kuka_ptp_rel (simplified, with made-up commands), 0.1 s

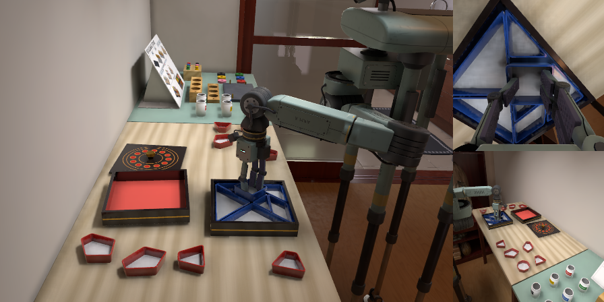R joints -99 96 78 128 78 96 17, 530 213 57, 0 0 -100, -72 -69 0, 43. Torso joints 579. Base. Camera 677 1177 621, -7 -90 -43, -100 6 4

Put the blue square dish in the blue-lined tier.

PTP_REL {A1 -0.15, A2 -0.42, A3 0.67, A4 0.36, A5 0.89, A6 -0.44, A7 0.20}
GRIP(43.1)
